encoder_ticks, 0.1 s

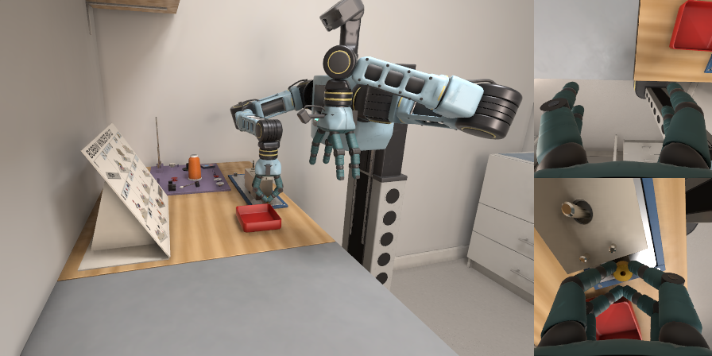R joints 73 11 -92 106 -107 90 114, 333 45 34, 0 0 -100, -95 32 0, 13, tips 18 -15 129, 19 14 130, -19 5 125, -19 -5 125. L joints 97 103 -75 138 -75 106 -54, 285 361 219, 0 0 -100, 0 -100 0, 112, tips 19 66 131, 19 -66 131, -19 -66 131, -19 66 131. Torso joints 680. Base. Camera 658 1001 406, -30 -91 -29, -95 31 2
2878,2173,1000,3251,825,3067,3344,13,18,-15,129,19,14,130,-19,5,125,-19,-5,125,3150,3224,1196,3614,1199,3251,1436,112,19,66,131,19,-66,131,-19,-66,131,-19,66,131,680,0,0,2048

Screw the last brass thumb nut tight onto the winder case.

2877,2172,999,3249,825,3065,3342,6,18,-16,129,19,15,130,-19,12,126,-19,-12,126,3150,3225,1196,3613,1199,3251,1435,112,19,66,131,19,-66,131,-19,-66,131,-19,66,131,679,0,0,2048
